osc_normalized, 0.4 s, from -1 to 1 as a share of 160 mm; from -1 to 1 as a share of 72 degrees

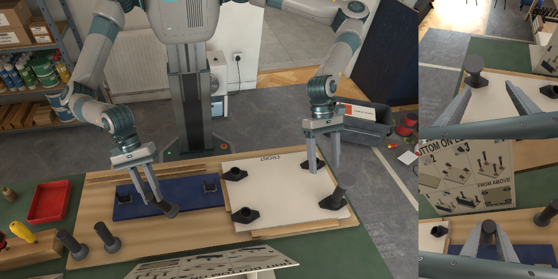R 771 -168 1036, 53 23 -82, -13 -93 -35, 30. L 734 393 1028, 59 1 -81, 24 -96 16, 84. Base. Camera 1227 -32 1749, -68 7 -73, 13 99 -3

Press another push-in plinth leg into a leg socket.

[-0.190, 0.169, 0.096, 0.179, 0.069, -0.068, 1.00, -0.328, -0.403, 0.181, -0.218, 0.055, 0.057, -0.31, 0.000, 0.000, 0.000]
